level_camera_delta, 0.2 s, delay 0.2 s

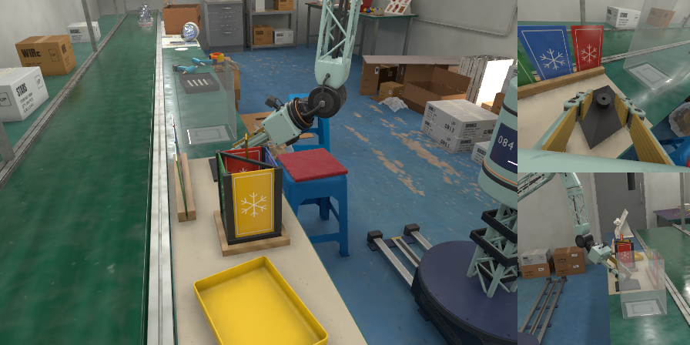R -80 485 998, -75 58 32, 39 -1 92, 58. Base. Camera 551, -1 49 87, 100 2 0

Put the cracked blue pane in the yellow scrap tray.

R520444486500503500493 B500500500
